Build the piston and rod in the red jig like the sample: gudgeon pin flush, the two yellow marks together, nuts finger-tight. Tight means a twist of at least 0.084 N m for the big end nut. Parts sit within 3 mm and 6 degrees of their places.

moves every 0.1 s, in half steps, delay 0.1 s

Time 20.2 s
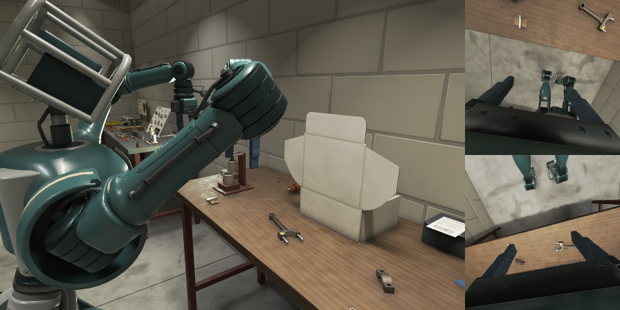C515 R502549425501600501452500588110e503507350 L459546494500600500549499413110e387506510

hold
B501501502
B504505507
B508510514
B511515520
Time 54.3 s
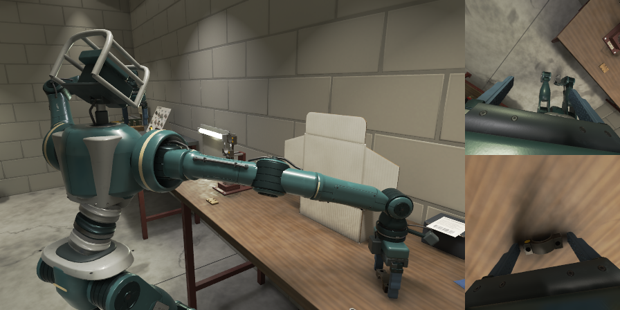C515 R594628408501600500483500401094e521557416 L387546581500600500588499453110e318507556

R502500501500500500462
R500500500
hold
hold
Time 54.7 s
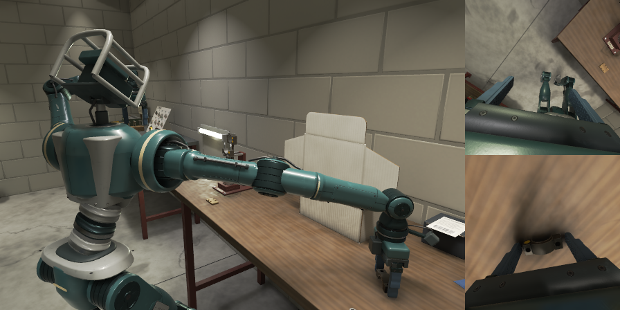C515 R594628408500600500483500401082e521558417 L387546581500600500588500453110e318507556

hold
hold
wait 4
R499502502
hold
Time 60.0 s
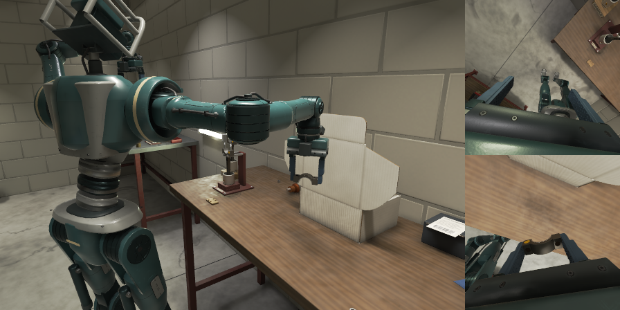C515 R551573456500600499592499461069e506519395 L387510581500600500588500453110e318470556

R432480601502444501500
R434480602502444501500
R435480604500446503500
R438480603500448503500
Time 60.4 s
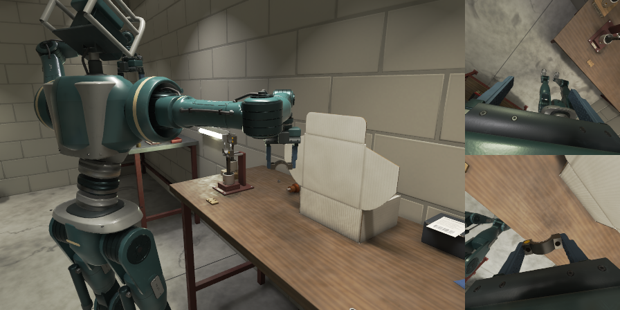C515 R536568478500600500600500503069e514518404 L387510581500600500588500453110e318470556

R440480604502448501500
R442480604502446501500
R444482605502446501500e533490605
R443482607500446500500e527486613
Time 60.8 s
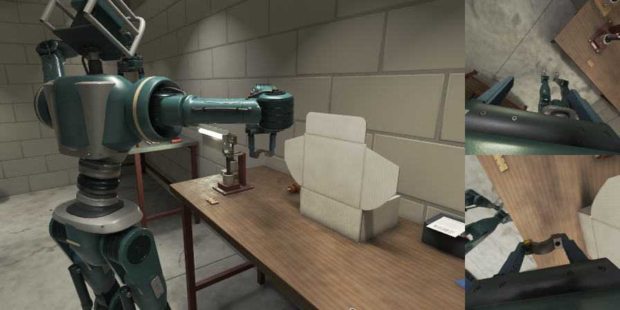C515 R523564501499600500590501543069e524518424 L387510581500600500588500453110e318470556

R444482608500446500500e519486614
R447484607502446501500e507486616
R449484609502444501500e497486616
R451484610502440501500e489492615
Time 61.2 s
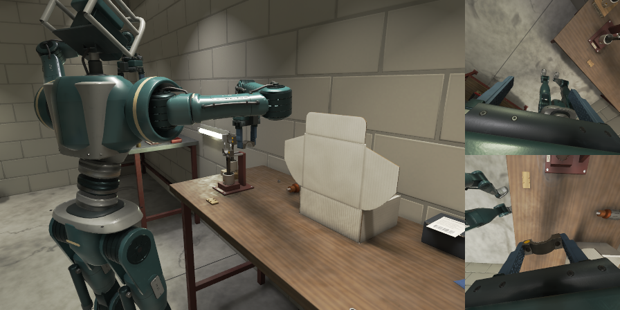C515 R510560525499600499565501576069e528515450 L387510581500600500588500453110e318470556

R452486611502438501500e477494617
R454488612503434500500e468494613
R457490614503432500500e458492610
R461492615502426501500e447492607
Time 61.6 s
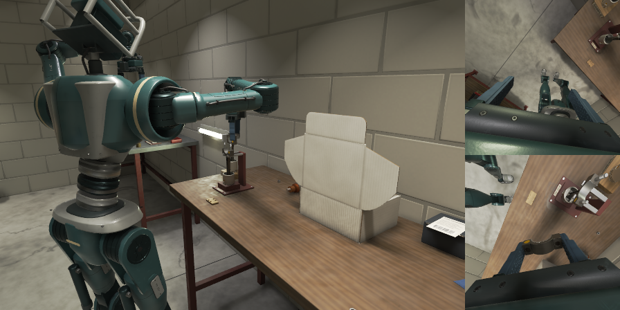C515 R500557550500600499521501598069e523513476 L387510581500600500588500453110e318470556

R466496616502418501500e436492606
R475506613504418501500
R484516604504426501500
R493530571503450500500
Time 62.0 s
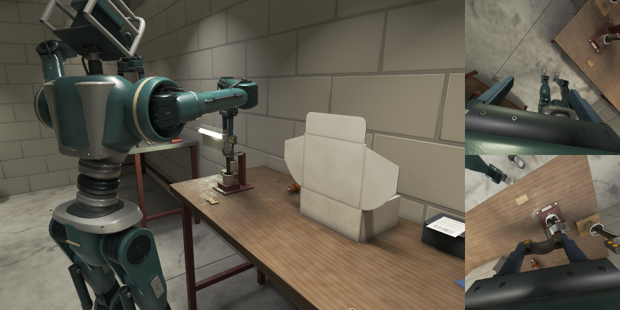C515 R493558575499600500463500593069e510512499 L387510581500600500588500453110e318470556

R501540533501478498500
R507532507
hold
hold
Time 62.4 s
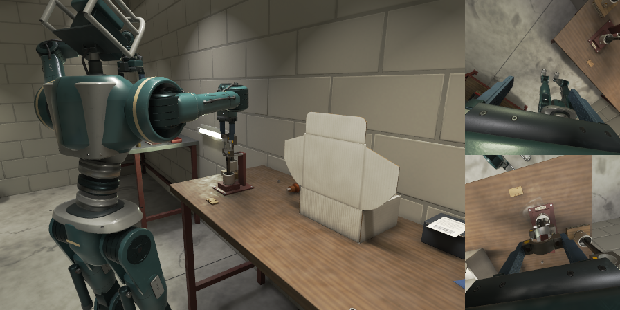C515 R492564582499600500448500585069e502515507 L387510581500600500588500453110e318470556

hold
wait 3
R500500500
R500504500
R502508501502500501500
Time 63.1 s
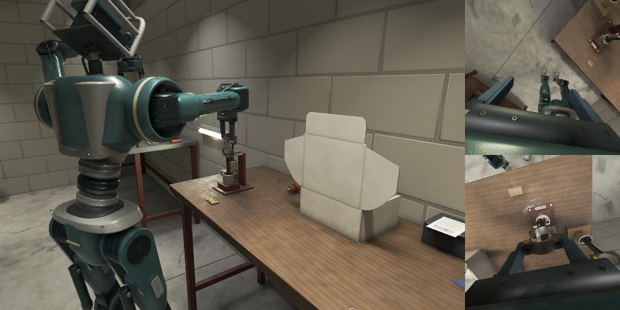C515 R492564582500600500448500586069e502515507 L387510581500600500588499453110e318470556

R503510500
R503508500
R500506500
R500508500500498500500
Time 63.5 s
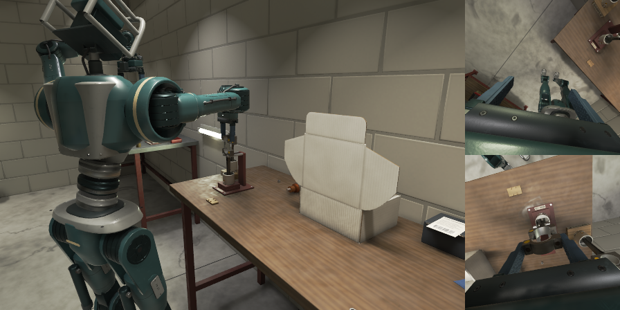C515 R493566582499600501448499586069e503516507 L387510581500600500588500453110e318470556

R500510500
R500510500
R500510500
R500512500
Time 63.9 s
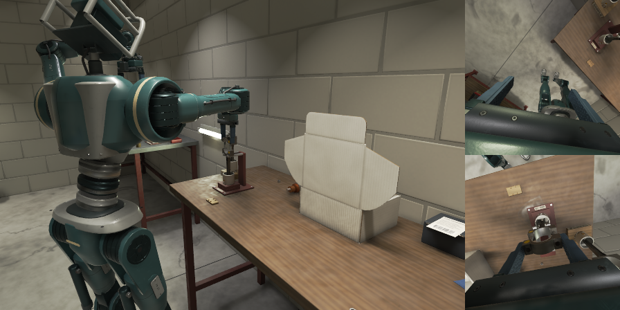C515 R493568582499600501448499585069e503517507 L387510581500600500588500453110e318470556

R500500500
hold
hold
hold
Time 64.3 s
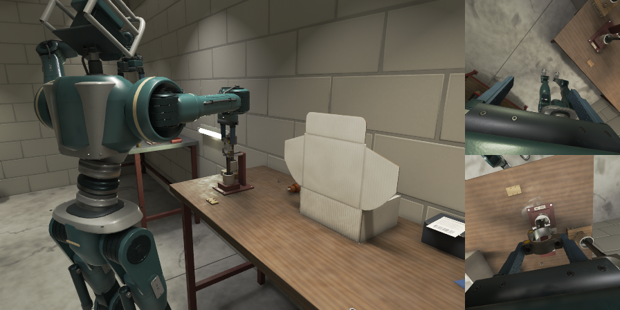C515 R493568582499600501447499585069e503517507 L387510581500600500588500453110e318470556

hold
R500498500
hold
R502500501
R503502502
R499504502
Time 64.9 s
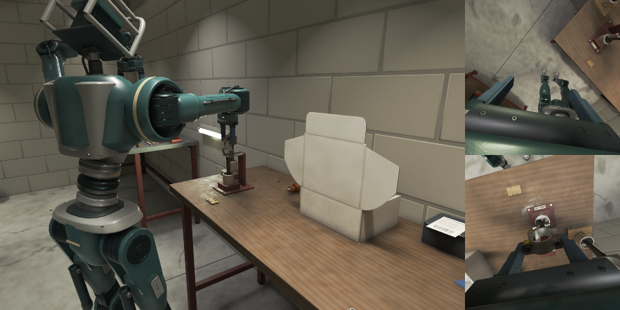C515 R493568582499600501447499585069e503517507 L387510581500600500588499453110e318470556

R497504500
R497502498
R498500496
R502500497
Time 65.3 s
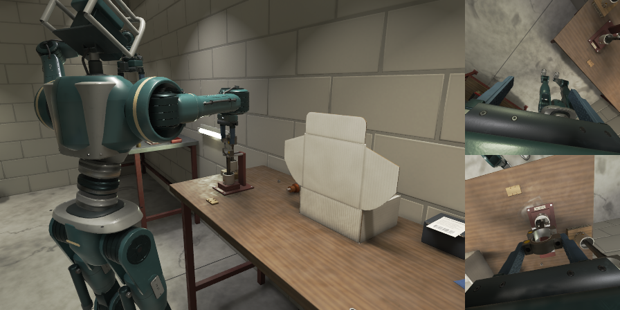C515 R493569582499600500447499585069e503517507 L387510581500600500588500453110e318470556

R504502498
R503504500
R500504503
R499504502
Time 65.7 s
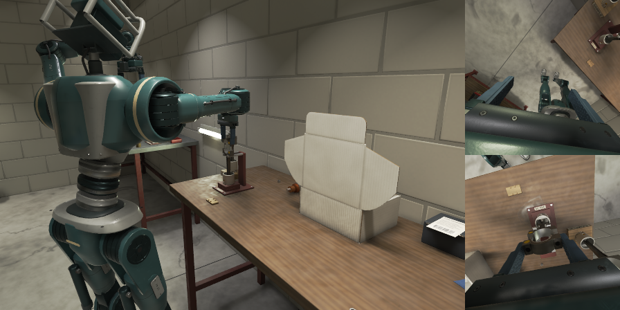C515 R493569581499600501448499585069e503517507 L387510581500600500588499453110e318470556

hold
hold
hold
R500502500
R500506500
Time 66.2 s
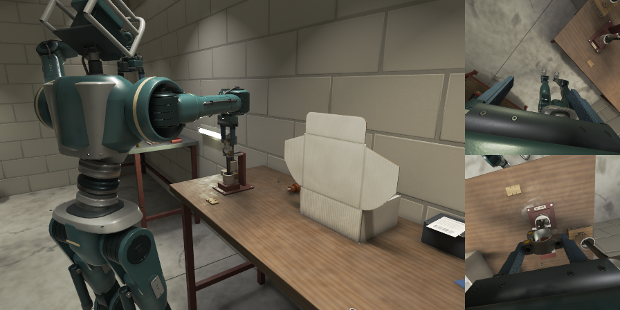C515 R493570582499600501447499585069e503518507 L387510581500600500588500453110e318470556

R500510500
R498510499
R498510499
R500510500
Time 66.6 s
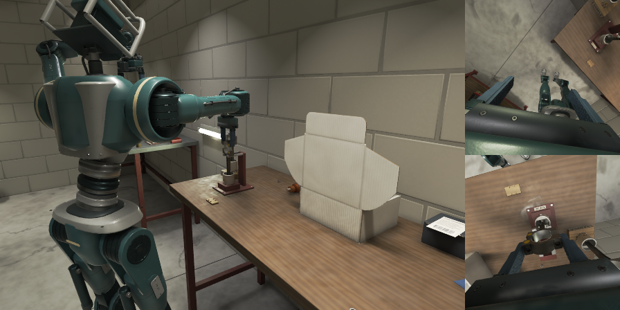C515 R493572581499600501447499585069e503519507 L387510581500600500588500453110e318470556

R499510502
R499510502
R500510500
R500510500
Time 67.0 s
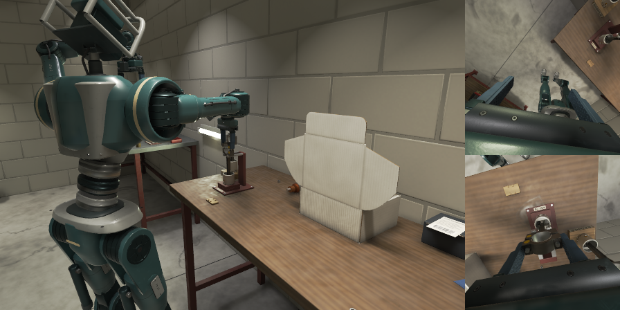C515 R493575582499600501448499585069e503520507 L387510581500600500588500453110e318470556

R500510500500502500500
R500508500
hold
hold
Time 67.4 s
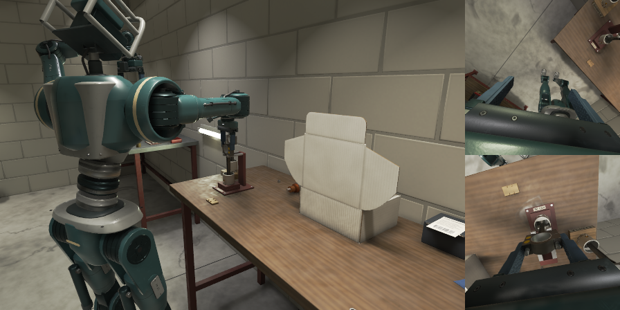C515 R493576582499600501448499586069e503521507 L387510581500600500588500453110e318470556

R500500500500500500500
hold
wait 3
R500500500500500500525
hold
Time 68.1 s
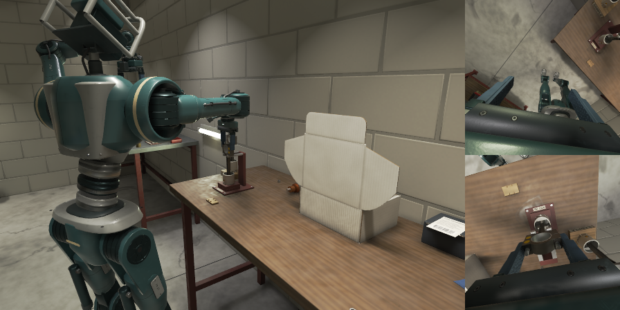C515 R493576582499600501448499586070e503521507 L387510581500600500588499453110e318470556

hold
hold
hold
hold
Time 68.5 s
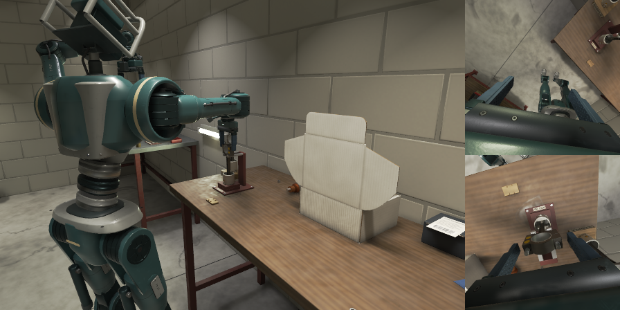C515 R493576582499600501448499586094e503521507 L387510581500600500588500453110e318470556

R500490500
R500468500
R499448494500504500460
R496440478500514500460
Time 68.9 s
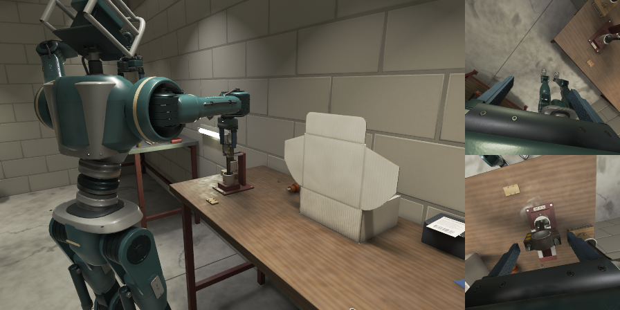C515 R493572582499600501449499586094e503519507 L387510581500600500588500453110e318470556

R496446450499534502460
R501458417497566500460
R507470391497588500463
R512478381497594500500
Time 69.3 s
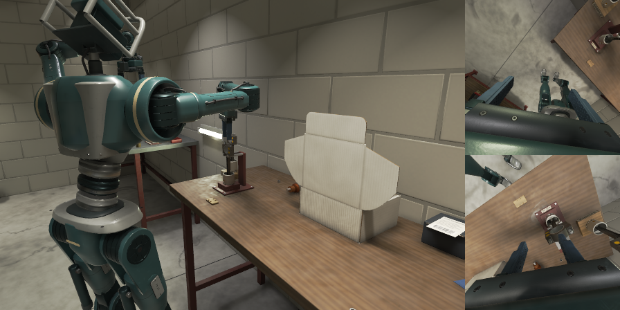C515 R492561568499600501483499598058e511514498 L387510581500600500588499453110e318470556

R517484377497594500500
R522488373497590500500
R524492374497582500500
R526494375497580500500
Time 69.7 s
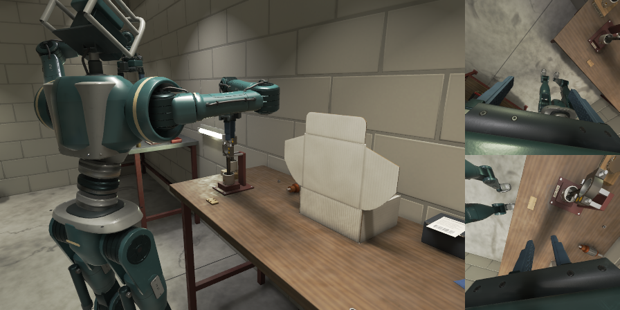C515 R497557541500600501549499587034e524513475 L387510581500600500588499453110e318470556

R527496377497576500500
R531498375497572500500
R533500376499570502500
R534502377499570502500
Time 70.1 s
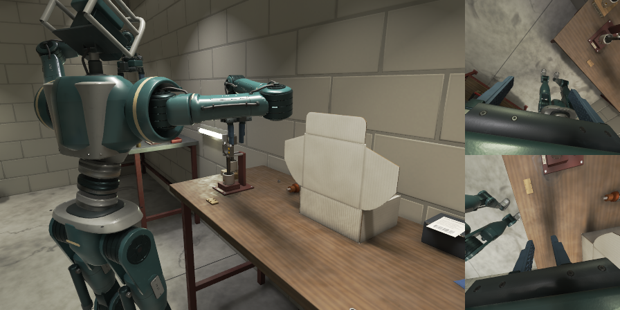C515 R503557514500600501588500547034e528515447 L387510581500600500588499453110e318470556

R537506376497568500500
R538508379497566500500
R540510379497566500500
R540512379497566500500e427520379 Le502500501
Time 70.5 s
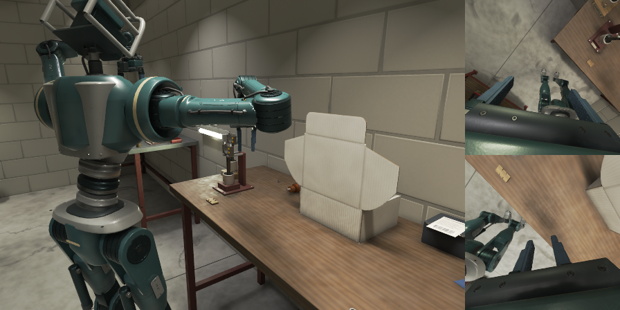C515 R511558487500600501600500498034e521517417 L387510581500600500588499453110e318470556

R541514382497566500500e418524394
R544516384499566502500e412522407
R547520383499566502500e408504419
R546522385498566499500e409488432
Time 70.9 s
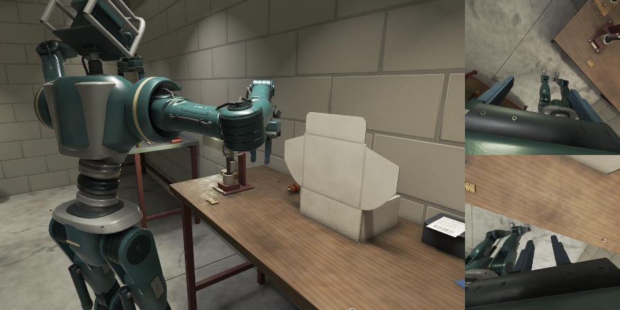C515 R521561461499600501586502449034e503522392 L387510581500600500588499453110e318470556

R547524386497566498500e415488444
R549528387497568500500e431498463
R551532389497570500500e441504470
R552536390498570499500e454502479 Le501508498
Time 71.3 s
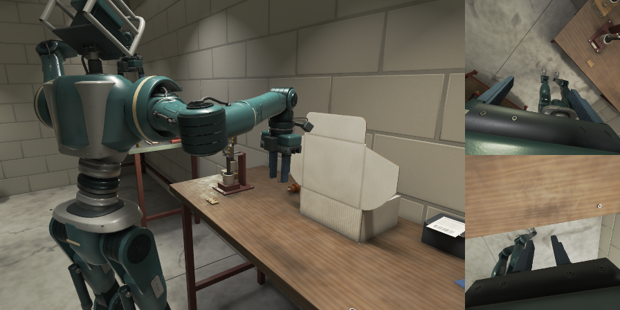C515 R531567436499600501550501413034e485521380 L387509581500600500588499453110e318470556

R554540394498572499500e469504488
R555546397498574499500e482506494 Le500492500
R554554401498576499500e496512499
R555562407498582499500e511518505
